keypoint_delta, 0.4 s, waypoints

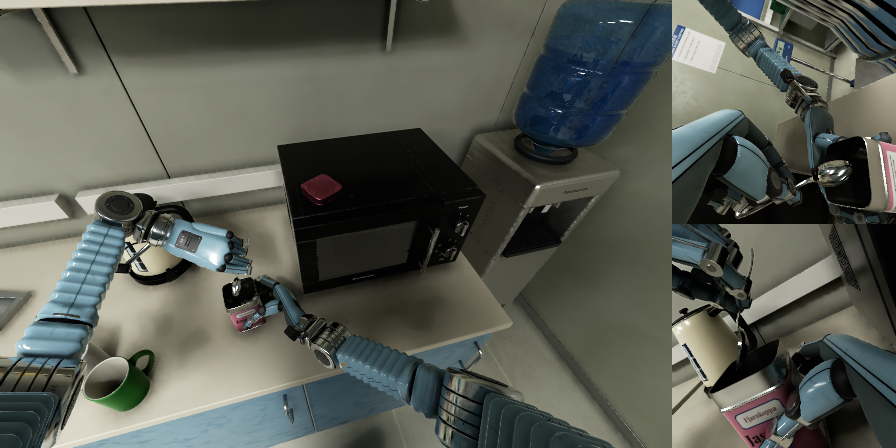R -215 640 353, -90 37 -21, -23 -1 97, 76, tips 16 43 128, 24 134 128, 6 136 128, -11 136 123, -27 133 106. L -214 516 383, 19 87 46, -92 0 38, 0, tips 19 -75 126, 18 -93 127, 7 -67 79, -9 -64 58, -22 -63 51. Camera 692, 0 71 71, 100 0 0

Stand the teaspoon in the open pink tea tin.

R499501500498500514504502485t500516500i499482501m500490500r501496500l500500500 L487543479495501500504501497t498495498i501506498m501501496r500500500l501500500
